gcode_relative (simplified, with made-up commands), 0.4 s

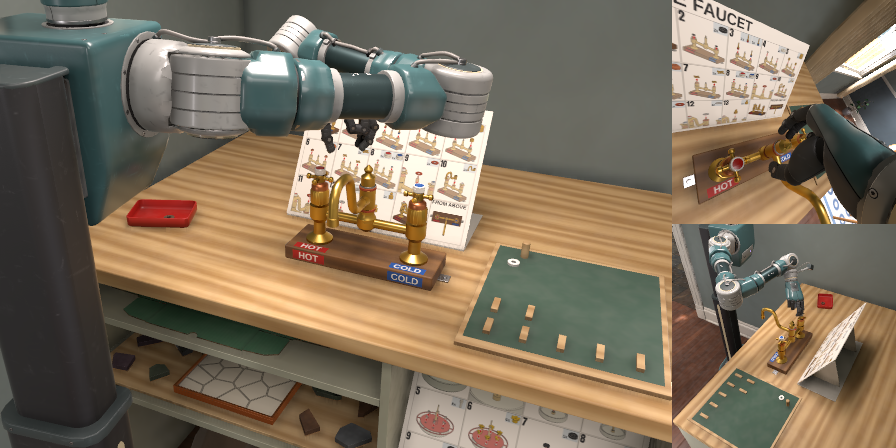R 487 -235 1105, -1 -1 -100, 59 -80 0, 45, tips 15 17 124, 23 76 125, 6 77 125, -10 41 66, -22 39 59. Base. Camera -636 -498 1512, 87 22 -45, 25 -97 2

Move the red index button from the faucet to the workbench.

G91 G1 X6.1 Y48.0 Z-22.9 A0.0 B0.0 C0.0 S44.1
